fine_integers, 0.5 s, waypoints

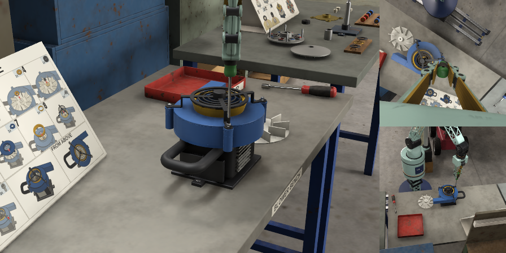R 710 66 316, 0 0 -100, 10 100 0, 30. Base. Camera 817 1106 603, -3 -92 -40, -100 3 0
70987,6587,31619,-1529,-31364,-35,3015,0,0,0

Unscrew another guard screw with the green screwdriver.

70988,6603,32652,-1895,-31384,-30,17,-5,8,0
